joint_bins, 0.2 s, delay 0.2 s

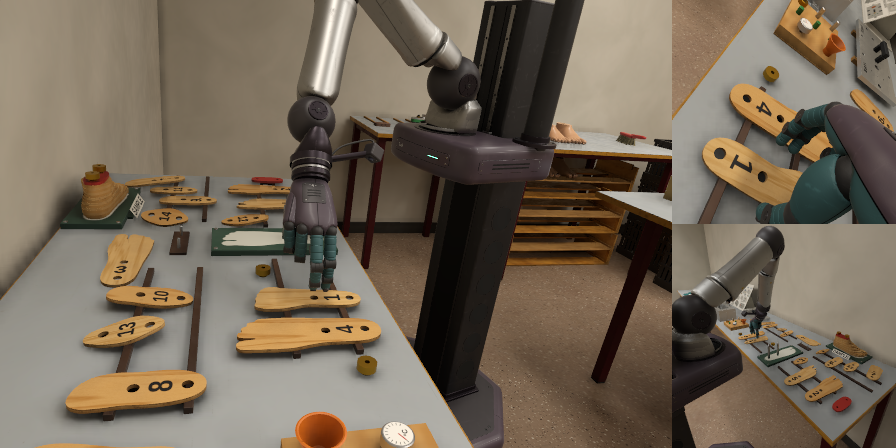R joints 5 54 34 100 22 11 -79, 502 269 59, 0 0 -100, 34 94 0, 59, tips 15 10 125, 24 84 126, 6 84 125, -10 40 66, -22 39 60. Torso joints 696. Base. Camera 798 830 378, -46 -81 -35, -88 46 10

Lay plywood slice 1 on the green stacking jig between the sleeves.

129 136 129 126 126 123 125 156 128 128 128 128 128 128 128 128 128 128 128 128 128 128 128 128 128 128 128
